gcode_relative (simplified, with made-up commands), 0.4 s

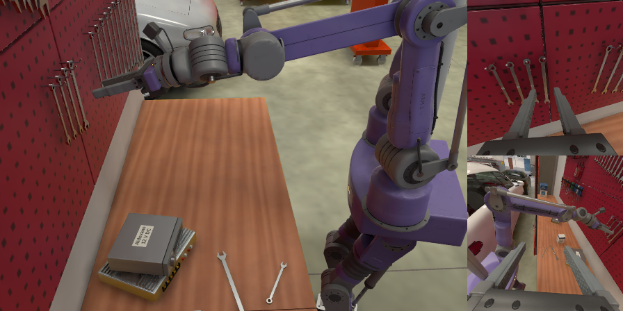R 292 -17 625, -18 88 -44, 98 20 1, 80. L 639 375 470, 94 10 -32, 11 -99 0, 37. Camera 183 1024 833, 21 -78 -58, -97 -26 0

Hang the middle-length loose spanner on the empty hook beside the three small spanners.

T2 G91 G1 X-43.6 Y-4.9 Z14.4 A0.0 B0.0 C0.0 S80.0
